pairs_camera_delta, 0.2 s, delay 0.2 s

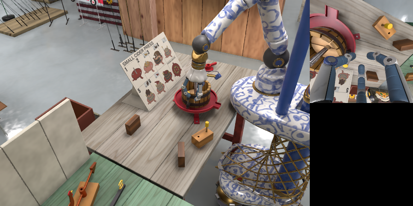R 181 -36 1204, -2 81 59, -69 41 -59, 32, tips 0 -24 146, 21 12 147, -20 12 147. Base. Camera 914, -8 -78 -62

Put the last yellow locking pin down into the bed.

position x=+34 y=+68 z=-41 rotation rx=+1.1 ry=+12.7 rz=+5.8 grip=+1 thumb thumb_x=+0 thumb_y=+1 thumb_z=+0 index index_x=+0 index_y=+0 index_z=+0 middle middle_x=+0 middle_y=+0 middle_z=+0
